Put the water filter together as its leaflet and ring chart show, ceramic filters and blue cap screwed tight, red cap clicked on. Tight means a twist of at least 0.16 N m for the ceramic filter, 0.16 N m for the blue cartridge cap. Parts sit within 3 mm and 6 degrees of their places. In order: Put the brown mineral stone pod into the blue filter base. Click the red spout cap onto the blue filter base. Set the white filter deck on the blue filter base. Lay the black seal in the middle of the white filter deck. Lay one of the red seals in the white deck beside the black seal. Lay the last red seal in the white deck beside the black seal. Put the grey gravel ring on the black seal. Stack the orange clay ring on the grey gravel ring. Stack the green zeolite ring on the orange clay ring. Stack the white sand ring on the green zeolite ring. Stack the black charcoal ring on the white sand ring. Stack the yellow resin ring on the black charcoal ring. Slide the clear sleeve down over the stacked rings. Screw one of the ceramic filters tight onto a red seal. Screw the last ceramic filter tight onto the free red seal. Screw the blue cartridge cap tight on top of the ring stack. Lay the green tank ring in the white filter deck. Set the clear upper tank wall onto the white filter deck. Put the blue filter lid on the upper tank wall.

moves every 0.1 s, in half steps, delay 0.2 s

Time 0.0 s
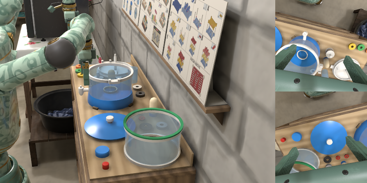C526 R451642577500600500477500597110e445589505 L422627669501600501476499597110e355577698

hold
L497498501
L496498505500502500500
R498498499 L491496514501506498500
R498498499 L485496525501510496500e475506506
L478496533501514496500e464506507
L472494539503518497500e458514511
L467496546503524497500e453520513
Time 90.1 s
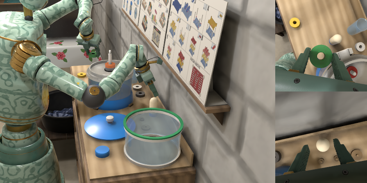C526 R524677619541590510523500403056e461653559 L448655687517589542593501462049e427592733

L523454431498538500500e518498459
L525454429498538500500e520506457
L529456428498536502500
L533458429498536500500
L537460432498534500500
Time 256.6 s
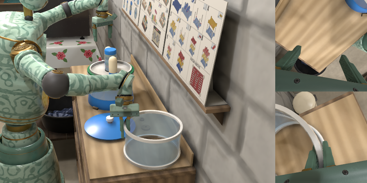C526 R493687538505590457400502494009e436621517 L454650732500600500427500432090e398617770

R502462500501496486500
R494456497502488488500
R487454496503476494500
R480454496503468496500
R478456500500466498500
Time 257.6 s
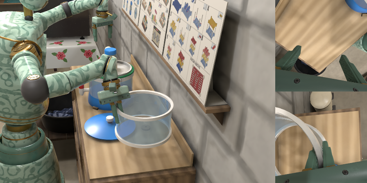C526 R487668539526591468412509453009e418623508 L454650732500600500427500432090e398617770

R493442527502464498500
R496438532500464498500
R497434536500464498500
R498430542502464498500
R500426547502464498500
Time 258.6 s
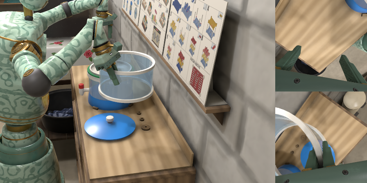C526 R486634559540591493464509407009e425613512 L454650732500600500427500432090e398617770

R505438584502464498500
R507444593503464496500
R506450599503462496500
R507460605502464498500
R507470609504464499500
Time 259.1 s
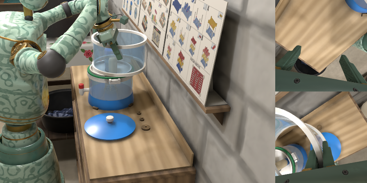C526 R488617582540591508500508400009e437600523 L454650732500600500427500432090e398617770

R506480613504466499500e546470561
R504486613505468497500
R504490614503468496500
R502496614504468499500
R503500606504470499500
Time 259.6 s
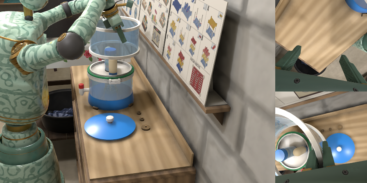C526 R490611612537591521532508406009e451592541 L454650732500600500427500432090e398617770

R501500596504474499500
R499498571504482501500
R500498543504488501500
R501498518
R499498504
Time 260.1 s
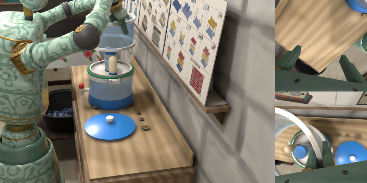C526 R490611637531590529553508416009e459592557 L454650732500600500427500432090e398617770

hold
hold
hold
R498498500504500503500
R496498497
hold
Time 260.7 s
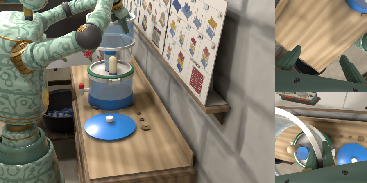C526 R491611638531590531555509417009e459592557 L454650732500600500427500432090e398617770

hold
hold
R496506501500500502500
R494518501498500502500
R494536501
R496550499502500502500
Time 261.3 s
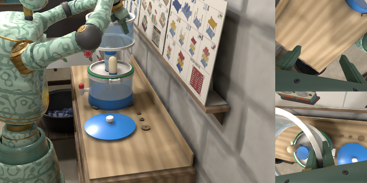C526 R490613638531590529555509417009e460593557 L454650732500600500427500432090e398617770

R498560500
R498562500
R496562499
R496558499
R498552500
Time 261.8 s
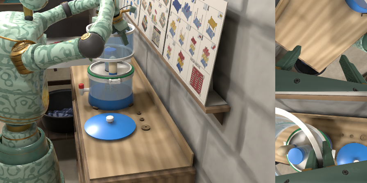C526 R490628638531591529554508416009e462603554 L455650732500600500427500432090e398617770

R498542500
R496530499
R496518499
R498508500
R498500500502500502500
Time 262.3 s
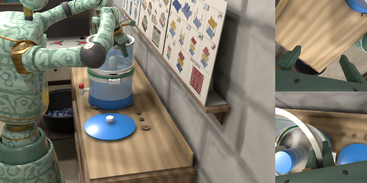C526 R490641638531591529555508417009e463609553 L454650732500600500427500432090e398617770

hold
hold
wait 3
R496496501
hold
hold
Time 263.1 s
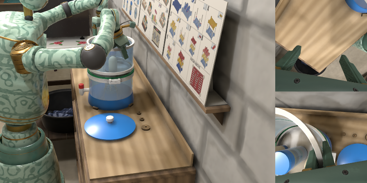C526 R490641638530591529555508417009e463609553 L454650732500600500427500432090e398617770

hold
R498500498
R496504497
R496508497
R496508499
R498506500
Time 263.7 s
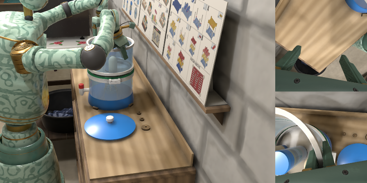C526 R489643638530591529555508417009e463610552 L454650732500600500427500432090e398617770

R498506500500500500517
R498504500
hold
hold
hold
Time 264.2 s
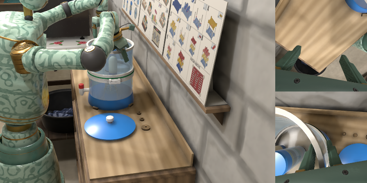C526 R489645638530591529555508417026e463611552 L454650732500600500427500432090e398617770

hold
R495486495
R490470490
R481448484e486464485
R475434479e481452482
R479436480
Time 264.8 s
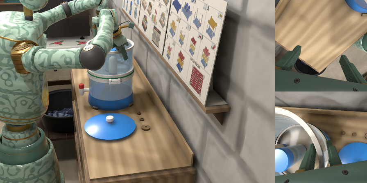C526 R487638636530591529555508417026e462607551 L454650732500600500427500432090e398617770

R486450479500498500500
R496470469500496500500
R502488454498492498500
R501514437498488498500
R499538429498484498508
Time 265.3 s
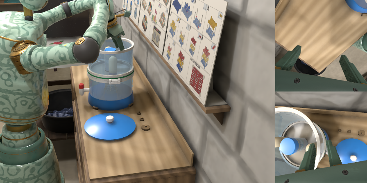C526 R485628628530591530557508418026e457602544 L454650732500600500427500432090e398618770

R494564432498484498500
R489582439496484497506
R486592445494484497500
R483596448496484497507
R481598450496486497500
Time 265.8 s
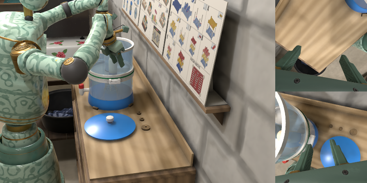C526 R483646611528591532569504428040e447617527 L454650732500600500427500432090e398618770

R479596449496488497500
R479596449498490498500
R479594449498490498500
R480588452498490498500
R482578456500492500500
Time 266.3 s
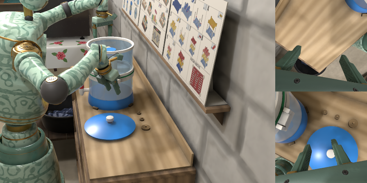C526 R477672597526591533577501436047e431627514 L454650732500600500427500432090e398618770

R486560467500494500500
R489536480
R496516491
R498504498
R500500500500500500500
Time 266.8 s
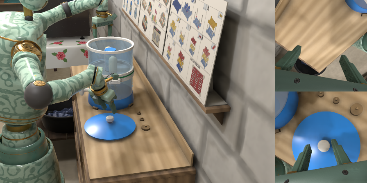C526 R474686589525591534580500440047e422628510 L454650732500600500427500432090e398617770

hold
R498500500
R500508500
R502520498
R502532498
R502538498
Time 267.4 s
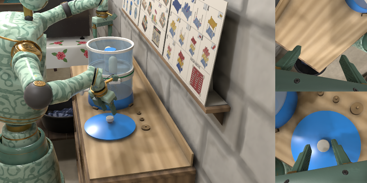C526 R474689589525591534580500440047e423628510 L454650732500600500427500432090e398617770

R500534498
R500526500
R500518500500500498500
R500512500
hold
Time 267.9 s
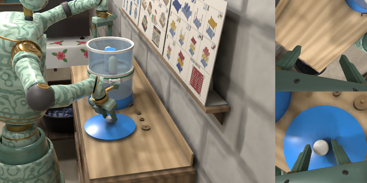C526 R475697589525591534580500440047e424630511 L454650732500600500427500432090e398617770

hold
hold
R498500500500500500480
hold
hold
hold
